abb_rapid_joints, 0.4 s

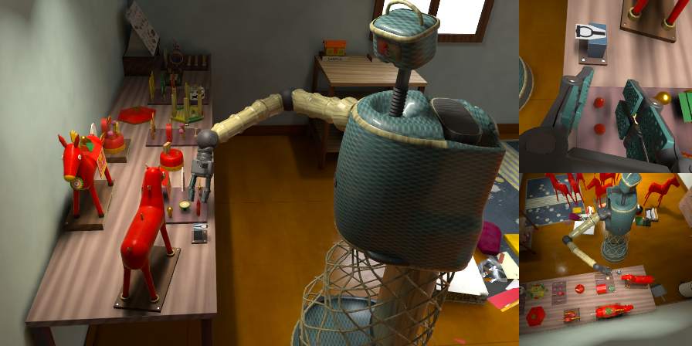R joints 69 57 99 110 101 52 -41, 699 -130 87, 7 65 -76, 99 -10 0, 40. Torso joints 599. Base. Camera 408 1312 1153, 3 -84 -54, -100 -7 4
MoveAbsJ [68.9,57.0,99.1,110.1,101.3,52.4,-40.7], vmax, fine, tool0;
g_MoveTo 40.2;
Set_torso [599.2];
Set_base [0.0,0.0,0.0];

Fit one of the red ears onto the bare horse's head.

MoveAbsJ [67.8,55.8,97.7,109.0,99.9,50.9,-41.0], vmax, fine, tool0;
